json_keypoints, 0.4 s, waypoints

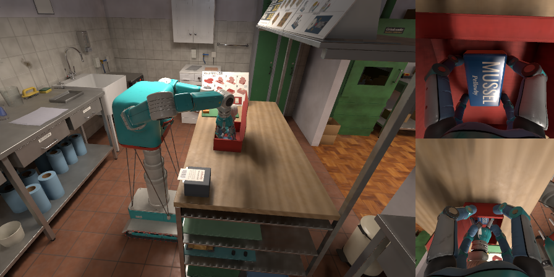R 493 -216 176, 8 25 -97, -71 70 12, 43, tips 0 -28 124, 28 0 123, 0 28 123, -28 0 123. L 517 -40 18, 1 0 -100, -70 -72 0, 95, tips 0 54 123, 54 0 123, 0 -54 123, -54 0 123. Base. Camera 479 -1111 688, -7 85 -52, 100 10 3
{"right": {"points": [484.2, -245.7, 292.1, 515.6, -237.6, 172.4, 471.4, -193.9, 180.1], "thumb": [0.0, -28.3, 123.6], "index": [28.0, 0.0, 123.3], "middle": [0.0, 27.7, 123.5], "ring": [-27.7, 0.0, 123.2]}, "left": {"points": [516.3, -39.7, 138.0, 476.7, -81.1, 17.8, 557.2, 1.3, 18.1], "thumb": [0.0, 54.1, 123.2], "index": [54.1, 0.0, 123.3], "middle": [0.0, -54.4, 123.2], "ring": [-54.0, 0.0, 123.2]}, "base": [0.0, 0.0, 0.000]}

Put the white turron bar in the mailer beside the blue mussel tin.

{"right": {"points": [484.2, -245.7, 292.1, 515.8, -237.9, 172.4, 471.2, -193.7, 180.2], "thumb": [0.0, -28.0, 123.5], "index": [28.6, 0.0, 123.4], "middle": [0.0, 27.7, 123.6], "ring": [-27.7, 0.0, 123.6]}, "left": {"points": [516.7, -40.5, 169.4, 477.1, -82.1, 49.3, 557.7, 0.5, 49.6], "thumb": [0.0, 54.8, 123.1], "index": [54.5, 0.0, 123.2], "middle": [0.0, -53.8, 123.1], "ring": [-54.2, 0.0, 123.1]}, "base": [0.1, 0.0, 0.000]}
